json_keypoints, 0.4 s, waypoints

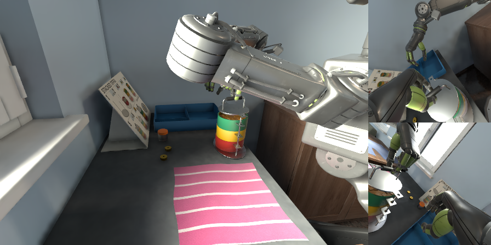R 518 39 203, 4 42 -91, 10 90 42, 34, tips 15 22 125, 21 72 125, 4 72 125, -12 72 122, -28 74 109. L 354 122 223, 0 1 -100, -87 50 0, 3, tips 17 -33 124, 17 -58 126, 6 -45 62, -10 -43 56, -22 -42 51. Base. Camera -31 707 420, 69 -59 -41, -65 -76 -1
{"right": {"points": [512.8, -11.3, 311.8, 515.2, 14.1, 191.5, 520.4, 63.2, 214.2], "thumb": [15.0, 22.2, 124.6], "index": [20.9, 71.6, 125.3], "middle": [4.1, 71.7, 125.3], "ring": [-12.4, 71.9, 121.8], "little": [-27.8, 74.5, 109.0]}, "left": {"points": [353.8, 121.8, 343.5, 343.5, 128.3, 223.5, 363.6, 116.6, 223.4], "thumb": [17.3, -33.4, 124.1], "index": [16.7, -58.3, 125.5], "middle": [6.4, -45.1, 62.4], "ring": [-10.5, -42.9, 55.7], "little": [-22.1, -42.0, 50.9]}, "base": [0.0, 0.0, 0.000]}

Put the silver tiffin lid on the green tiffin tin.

{"right": {"points": [512.8, -11.0, 311.5, 515.7, 14.5, 191.2, 520.7, 63.2, 213.7], "thumb": [15.2, 22.6, 124.2], "index": [20.9, 71.4, 125.5], "middle": [4.1, 71.1, 125.5], "ring": [-12.4, 71.8, 121.8], "little": [-27.7, 74.3, 108.9]}, "left": {"points": [353.9, 122.6, 342.8, 345.1, 128.7, 222.9, 361.9, 117.7, 222.8], "thumb": [17.9, -45.1, 120.6], "index": [18.1, -47.4, 121.4], "middle": [6.4, -45.1, 62.3], "ring": [-9.8, -42.3, 56.2], "little": [-21.7, -42.0, 50.9]}}
